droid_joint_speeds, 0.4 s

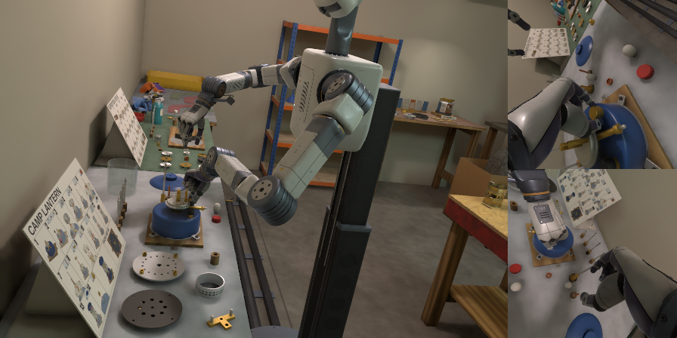R joints 49 72 -65 126 66 -49 10, 443 -217 1063, 0 0 -100, 71 70 0, 27, tips 15 18 124, 15 77 126, 6 44 74, -10 40 66, -22 39 60. L joints 36 27 -76 107 27 -51 -11, 431 -39 917, 36 5 -93, -12 99 1, 11, tips 16 -29 124, 16 -64 125, 7 -45 63, -10 -42 56, -22 -42 51. Torso joints 863. Base. Camera 513 1326 1538, -19 -92 -33, -98 14 15

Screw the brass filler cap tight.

[0.00, 0.00, 0.00, 0.00, 0.00, 0.00, 0.00, 0.71, 0.000, 0.000, 0.000, 0.000, 0.000, 0.000, 0.000, 0.000, 0.000, 0.000, 0.000, 0.000, 0.000, 0.000, 0.000, -0.11, -0.06, 0.08, 0.03, -0.25, -0.14, 0.23, 0.88, -0.003, 0.051, 0.015, -0.007, -0.050, 0.017, 0.000, 0.000, 0.000, 0.000, 0.000, 0.000, 0.000, 0.000, 0.000, 0.000, 0.000, 0.000, 0.000]
